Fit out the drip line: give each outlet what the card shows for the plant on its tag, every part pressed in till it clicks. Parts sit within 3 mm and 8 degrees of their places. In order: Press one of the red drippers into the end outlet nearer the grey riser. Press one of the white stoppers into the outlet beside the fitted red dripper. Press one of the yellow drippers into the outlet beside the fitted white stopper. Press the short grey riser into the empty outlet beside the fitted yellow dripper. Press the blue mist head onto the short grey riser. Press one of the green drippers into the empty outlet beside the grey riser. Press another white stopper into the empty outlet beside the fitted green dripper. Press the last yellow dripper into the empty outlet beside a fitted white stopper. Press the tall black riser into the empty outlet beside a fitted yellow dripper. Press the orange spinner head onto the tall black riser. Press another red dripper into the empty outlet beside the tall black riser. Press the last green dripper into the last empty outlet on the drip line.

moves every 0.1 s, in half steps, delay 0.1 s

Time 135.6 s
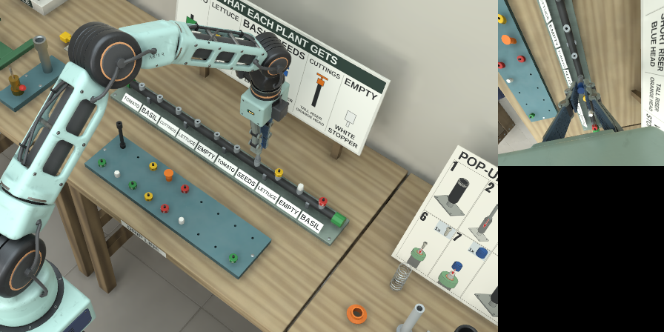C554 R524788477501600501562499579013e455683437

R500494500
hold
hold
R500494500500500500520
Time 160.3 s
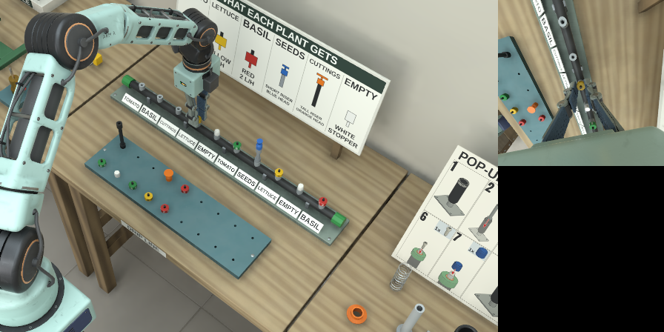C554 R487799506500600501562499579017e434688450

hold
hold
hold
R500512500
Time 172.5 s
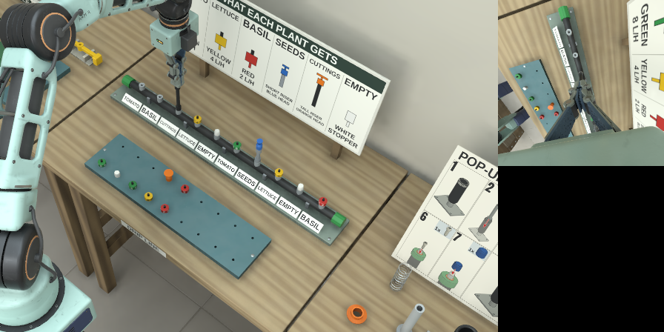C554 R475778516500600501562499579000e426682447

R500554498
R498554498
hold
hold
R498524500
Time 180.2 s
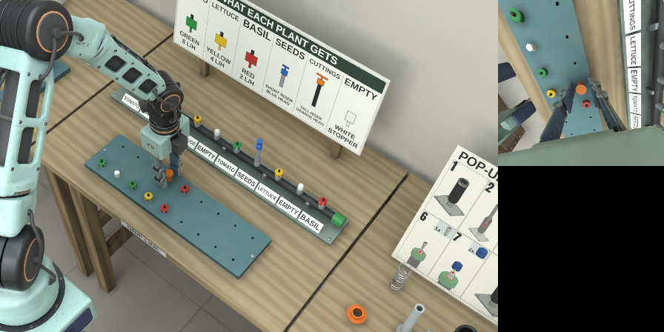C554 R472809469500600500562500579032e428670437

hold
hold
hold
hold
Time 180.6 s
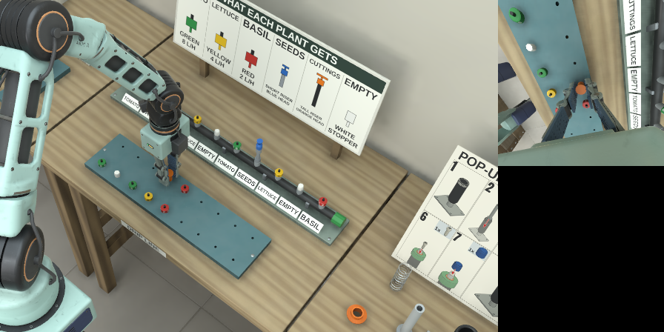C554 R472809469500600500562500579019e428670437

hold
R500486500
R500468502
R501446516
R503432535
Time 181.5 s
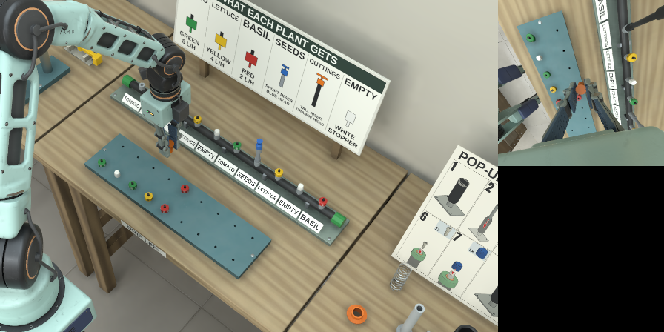C554 R472789479500600500562500579019e423665432

R505434578
R506438583
R506446587
R506452587
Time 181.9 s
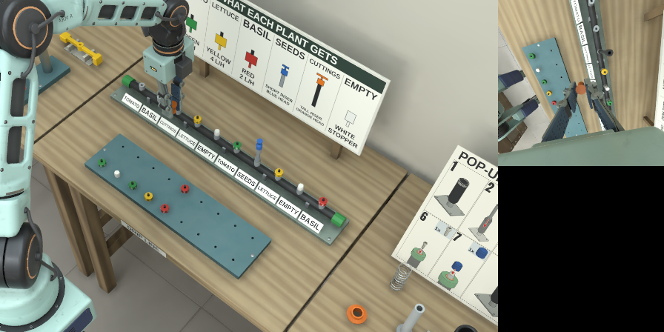C554 R474774495500600499562501579019e422667435

R505464578
R506474564
R504488544
R501496527
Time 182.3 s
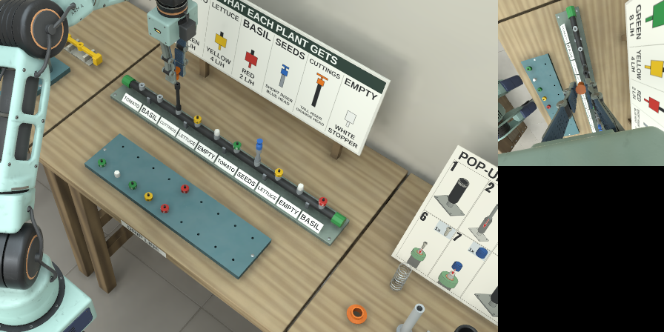C554 R475766512500600499562501579019e425676443

R500504512
R501506504
R500506500
R500506500
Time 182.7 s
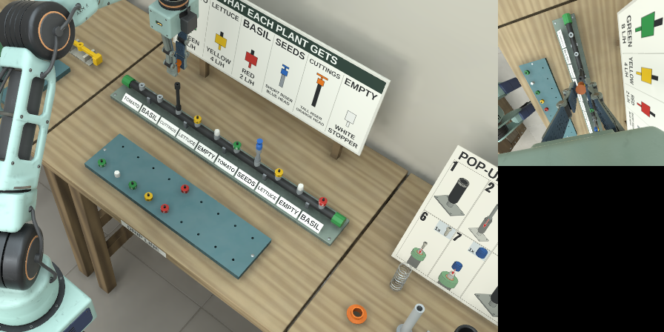C554 R475766516500600500562500579019e427679445

hold
hold
hold
R498518500
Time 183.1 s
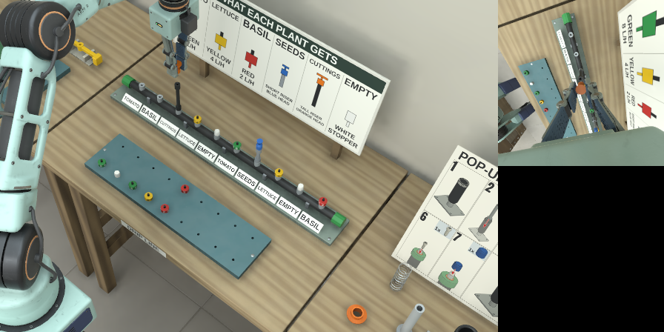C554 R475766516500600500562500579019e427679445

R498538500
R498542500
R500534500
R500530498
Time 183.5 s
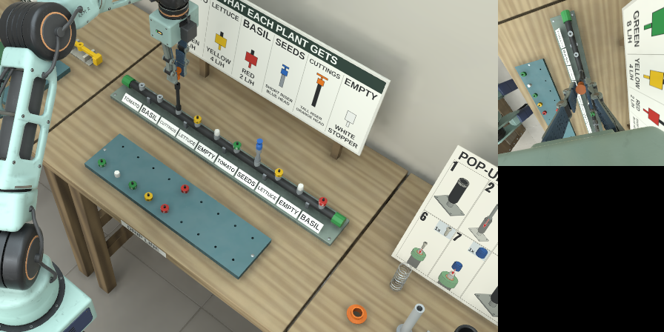C554 R475773516500600499562501579019e426680446

R500530498
R500530500
R500536500
R500538500
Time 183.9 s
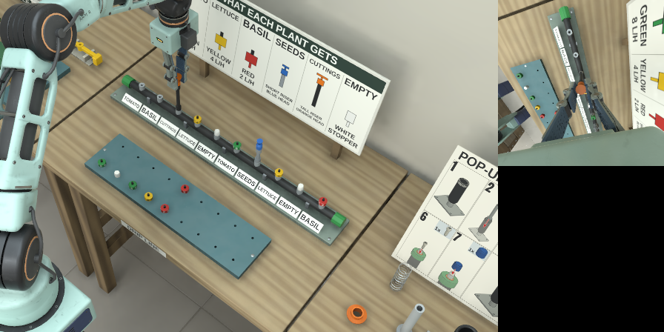C554 R475777515500600500562500579019e427682447

hold
hold
hold
R498516500
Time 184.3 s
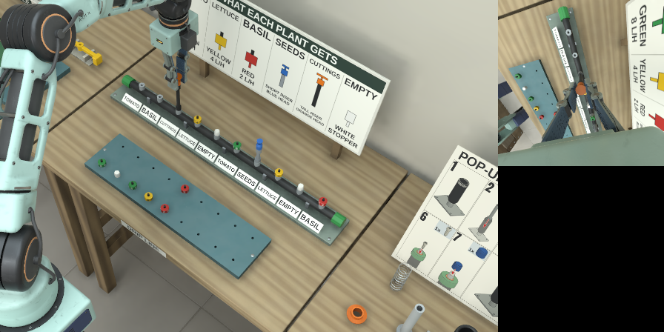C554 R475777516501600501561499579019e427682447

R498498500e494502501
R498496500
hold
R500494498
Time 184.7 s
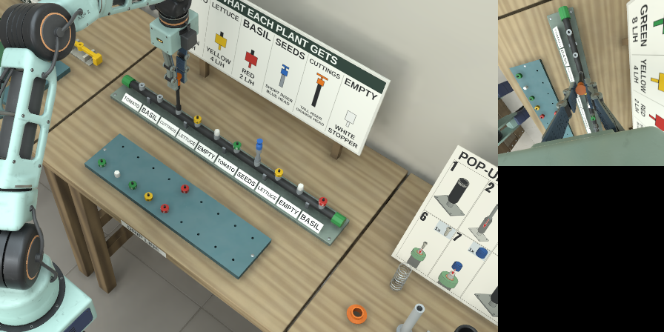C554 R475777516500600500562500579019e426682447

hold
R498494500500500500514
hold
hold
hold
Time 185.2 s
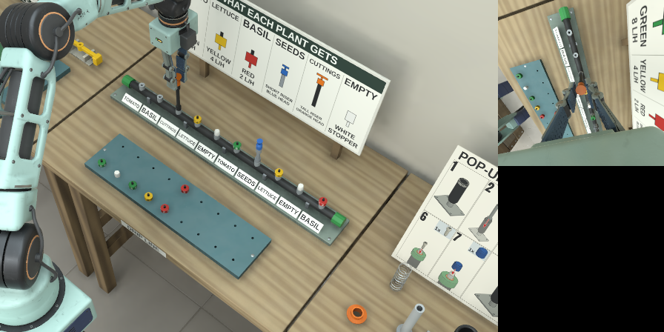C554 R474776515501600500561499579026e425681447

R502500498
R500486498
R501468496
R501454482
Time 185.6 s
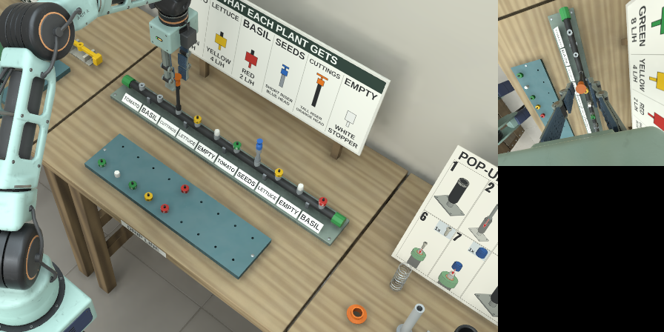C554 R475775515500600500562500579033e426681447

R505452462
R508482438
R511520423
R512544419
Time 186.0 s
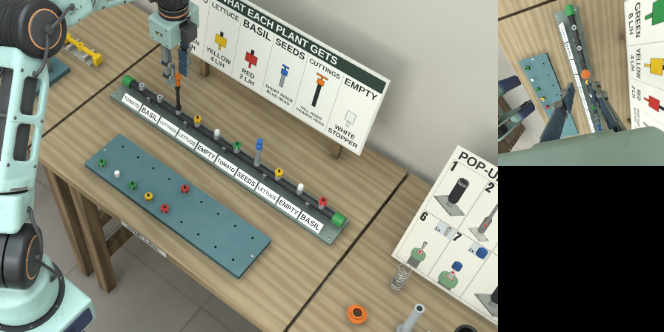C554 R476767507501600500562499579033e424673440

R511550421
R509552422
R508554424
R508556424
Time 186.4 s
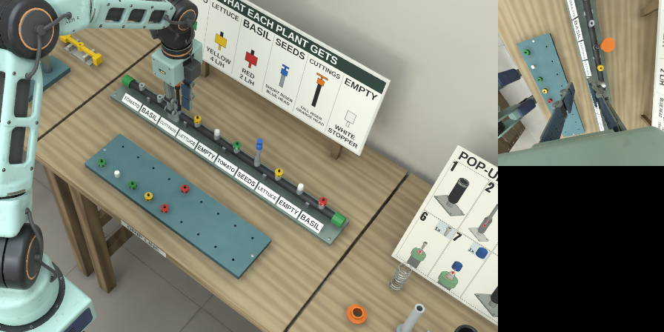C554 R478778490500600501562499579033e424667434

R510556427
R510558427
R510556429
R508550436
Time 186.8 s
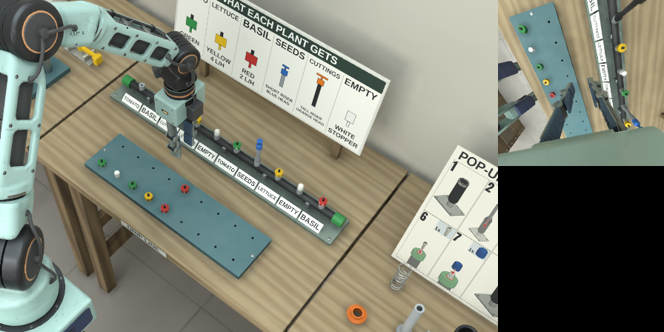C554 R480790474500600500562500579033e427665431

R506542448
R505530464
R502518478
R502510490
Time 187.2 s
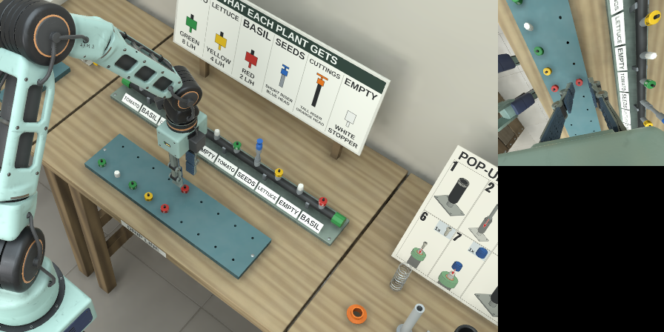C554 R482800463500600500562499579033e431665431

R501506496
R500506500
hold
R500502500
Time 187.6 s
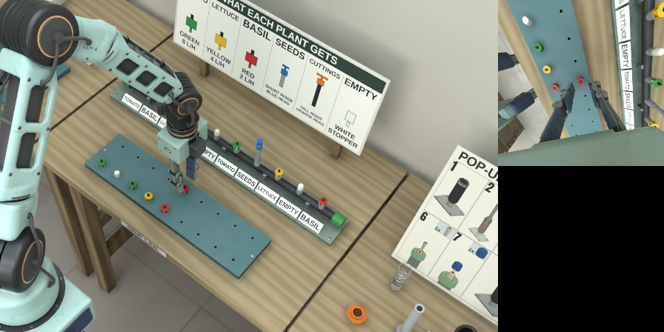C554 R482801461500600500562500579033e432666431

R500502500
hold
hold
R500518500
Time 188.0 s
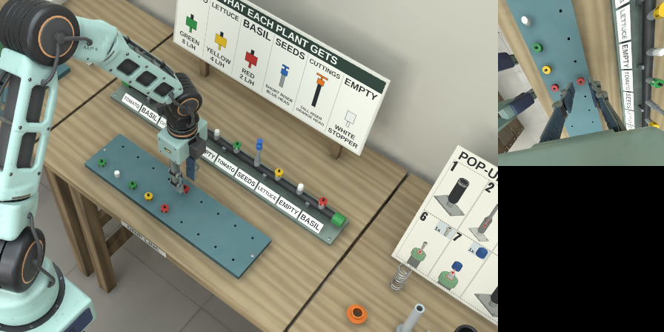C554 R482802461500600500562500579033e432666431

R498534498
R500536498
R500526500
R500514500
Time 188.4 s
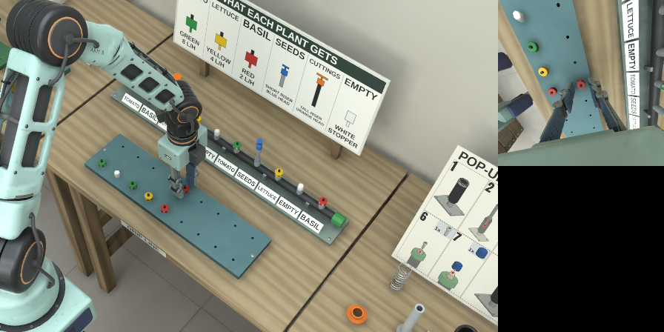C554 R482808461500600500562500579033e435669434

hold
hold
R500500500500500502466
hold
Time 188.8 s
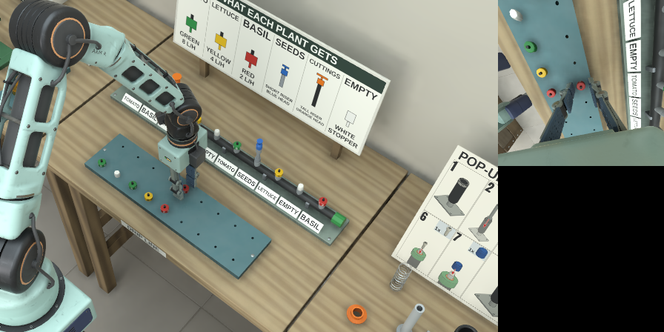C554 R482809461500600500562500579033e435669434

hold
R500500500
hold
hold
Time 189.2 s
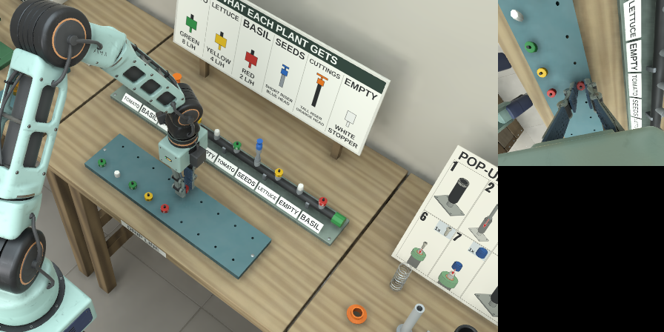C554 R482809461500600500562500579017e436670434

hold
hold
R500486500
R499468504
R491448517
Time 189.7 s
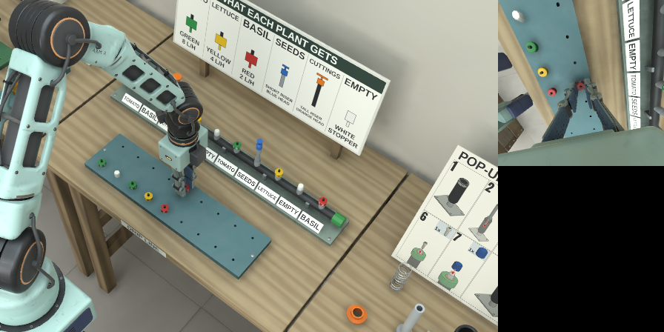C554 R482807461500600500562500579017e435669434

R479438533
R465442554
R455452573e449498509
R453464585
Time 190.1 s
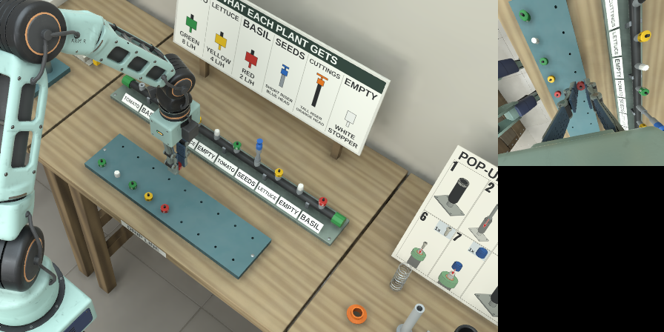C554 R476795470500600500562500579017e428664431

R452474591
R456480591
R460484594
R463490599
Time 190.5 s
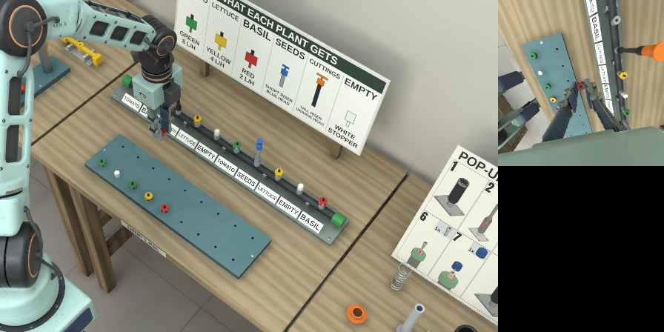C554 R466789490500600499562501579017e419668436

R469494598
R476496601
R487498601
R502502586
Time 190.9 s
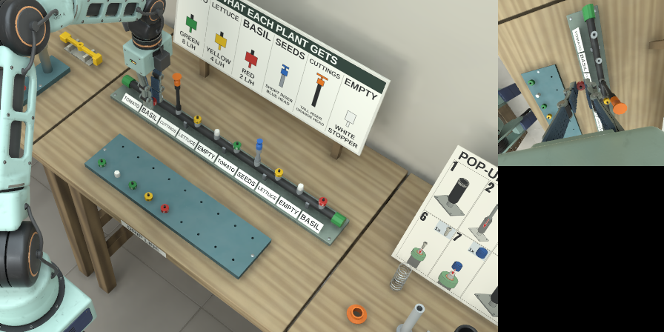C554 R460787511500600499562501579017e417677445

R513504568
R516502544
R512502525
R506504511
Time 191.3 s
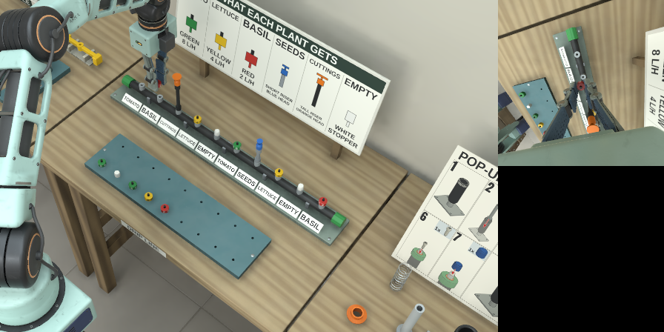C554 R462788524499600499562501579017e421689452

R503506505
R502506502
R500504500
hold
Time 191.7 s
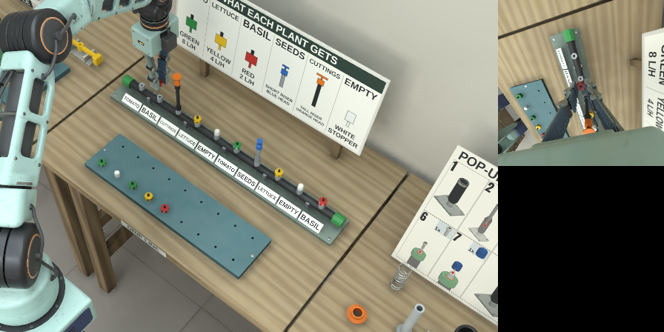C554 R463789525500600500562500579017e422690453

hold
hold
R498520498
R498538498
R498542498
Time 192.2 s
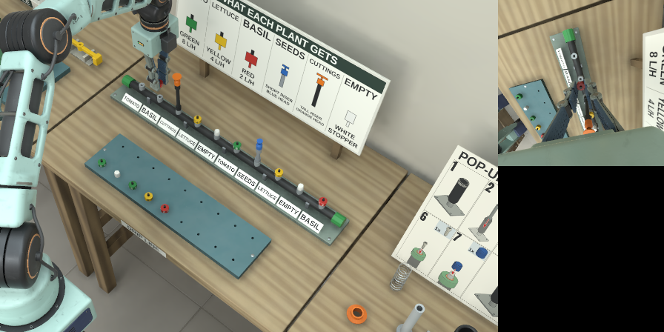C554 R463790525499600500562500579017e422691453

R500532498
R500530498
R500530500
R500532500
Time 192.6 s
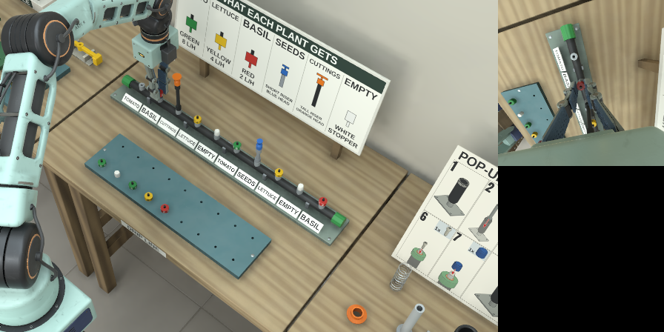C554 R463798525500600500562500579017e422694455

R498536498
R498538498
hold
hold
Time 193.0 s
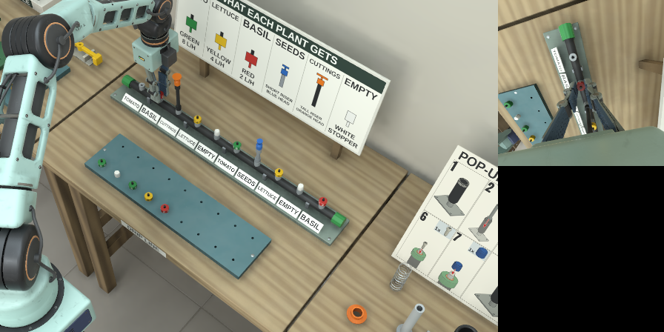C554 R463800525500600501561499579018e422695455

hold
R498512498
R498498498
R498496498498500500500
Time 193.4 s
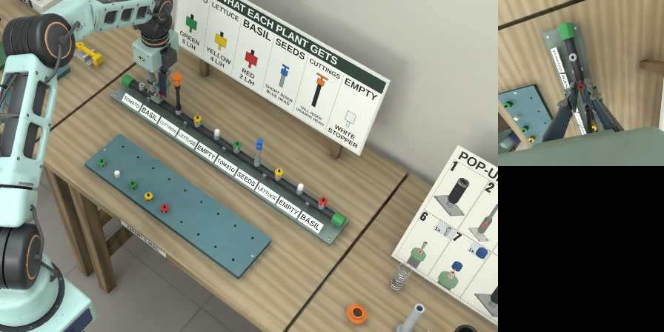C554 R463800525500600501561500579017e422695455

hold
hold
R498494498498500500517
hold
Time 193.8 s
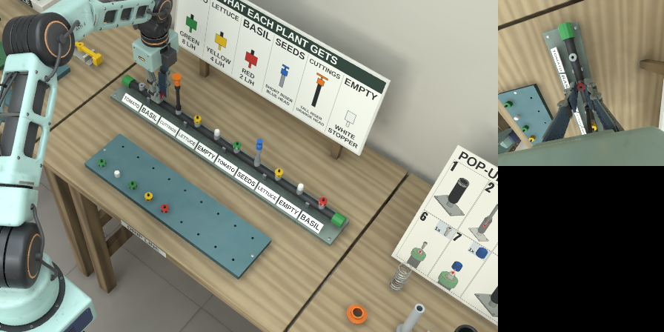C554 R463800525500600500561500579017e422695455

hold
hold
hold
hold
R502492500
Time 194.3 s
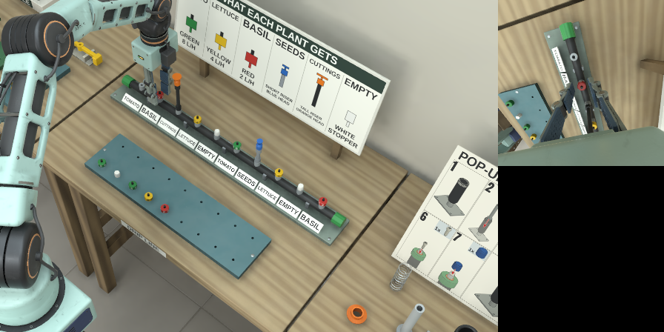C554 R462800525500600500561500579034e422695455

R502476500
R492464488
R474462464
R460472441
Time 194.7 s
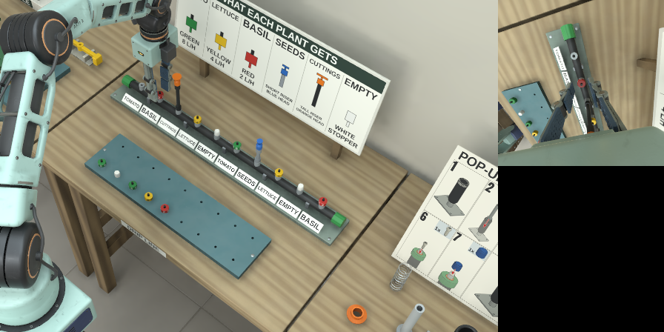C554 R462795524500600500561500579034e421691454

R452488430
R451506425e459446461
R449514425e460454464
R449516425e466458463
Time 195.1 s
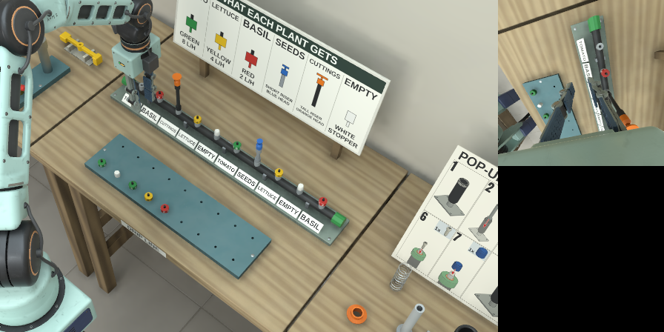C554 R452792510500600500561500579034e413678445

R451516425e473462462
R451518425e475466463
R451520425e478470465
R456520431e481474470
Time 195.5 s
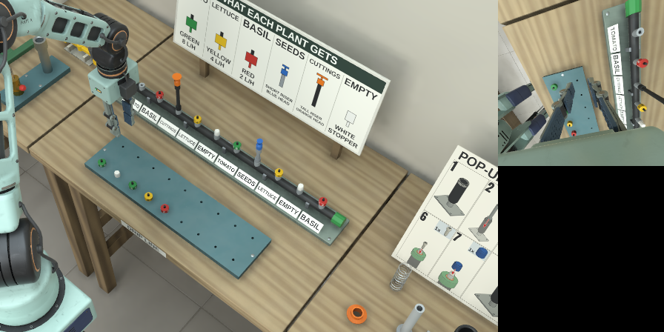C554 R441796493500600500561499579034e406669437

R461518439
R470512456
R479508470
R489508484
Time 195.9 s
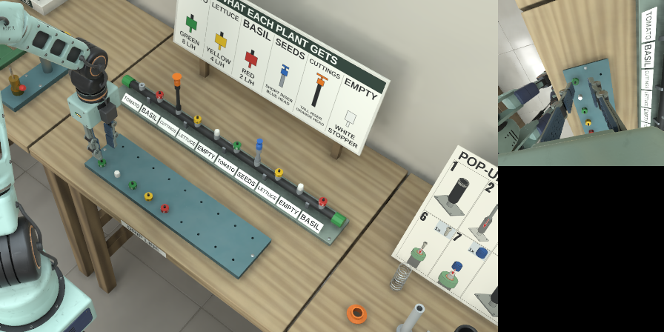C554 R433800480500600500562500579034e403664431

R495508493
R498506500
R500504500
R502504500
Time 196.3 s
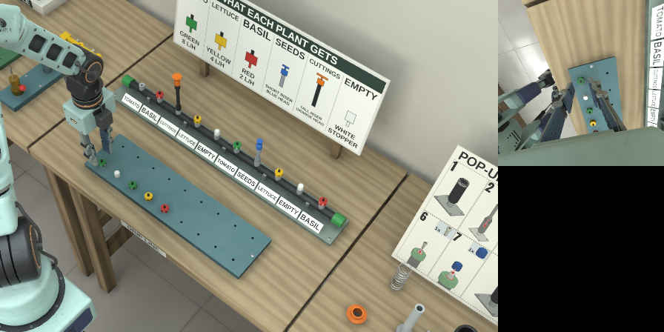C554 R431801478500600500562500579034e403664430

hold
hold
hold
R498518500
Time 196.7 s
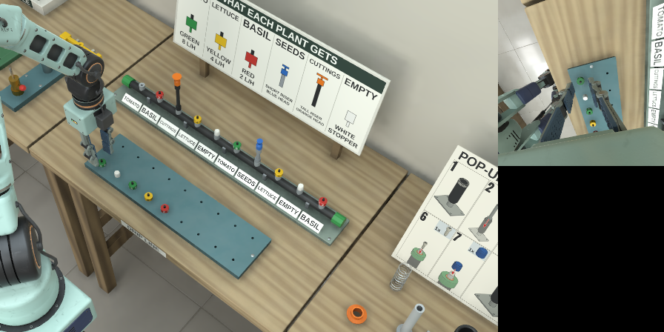C554 R432802478500600500562500579034e403664431

R498534500
R498536500
R500526500
R500512500
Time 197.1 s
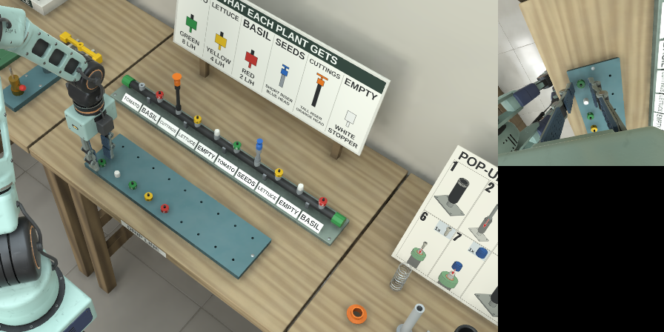C554 R431807478500600499562500579034e403667434

hold
hold
R500500500502500500466
hold
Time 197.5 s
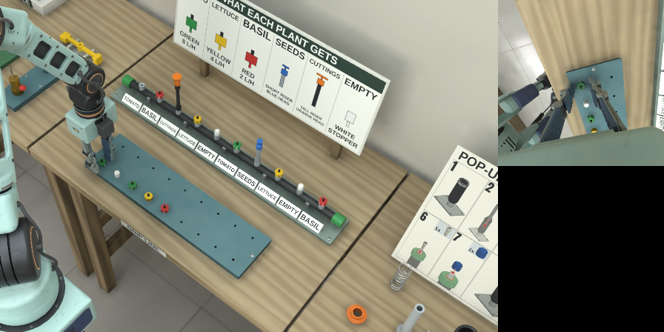C554 R431809478500600500561500579034e404668435

hold
hold
hold
hold
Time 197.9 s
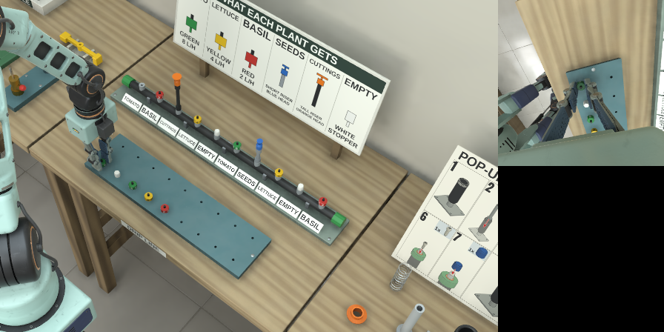C554 R431809478500600500562500579018e404668435

hold
hold
R500486500
R501470504
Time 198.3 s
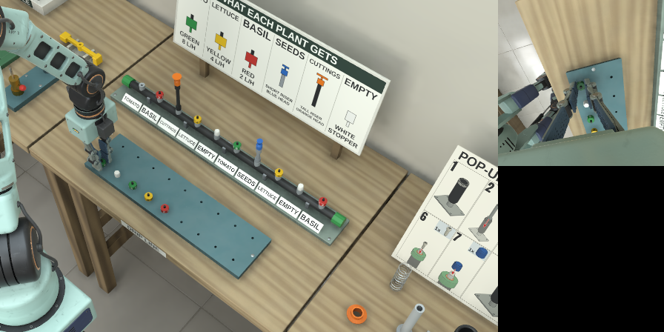C554 R431809478500600500561500579017e404668435

R509456526
R518452554
R526452576
R530456585
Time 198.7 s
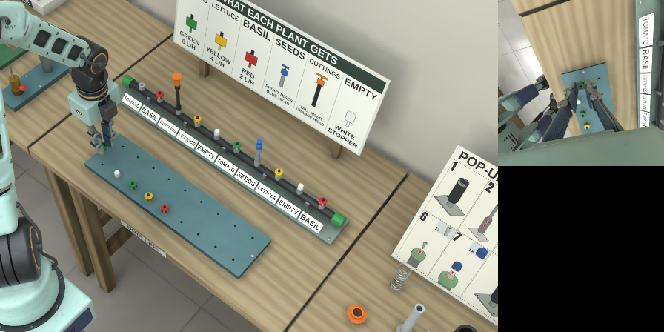C554 R434799486500600500561500579017e403666433

R532462590
R531468592500500500500
R531476594
R532480596
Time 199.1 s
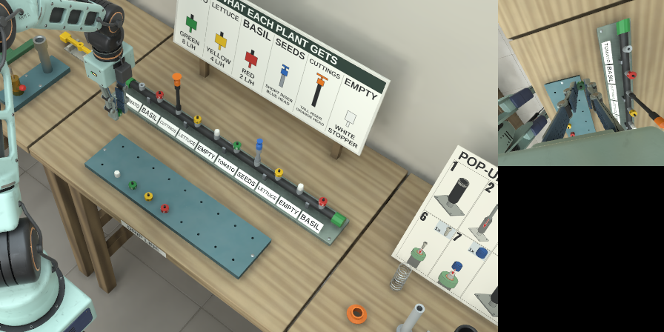C554 R441791505500600499562501579017e406672440

R532484596
R532486596
R527492583
R522496565
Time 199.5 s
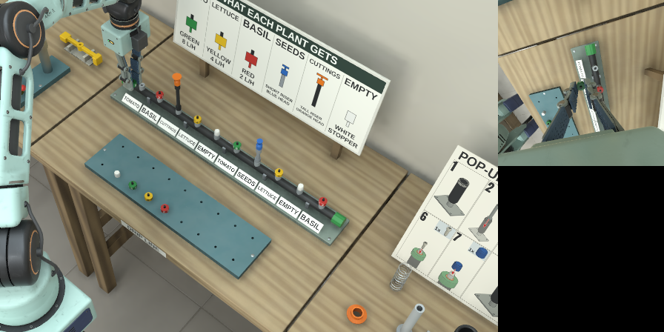C554 R448787526500600499562501579017e412686451

R514500545
R507504528
R504506513
R501506504
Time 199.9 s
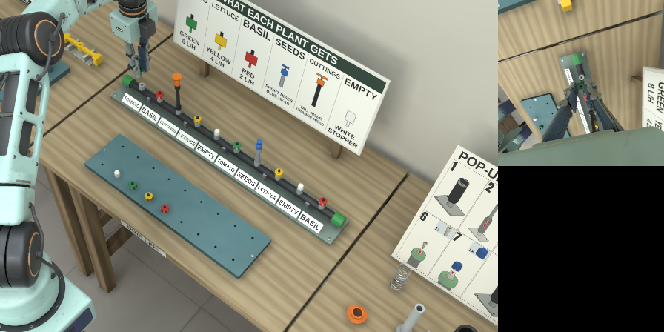C554 R450788534500600499561501579017e417696456

R500506502
hold
R500502500
hold
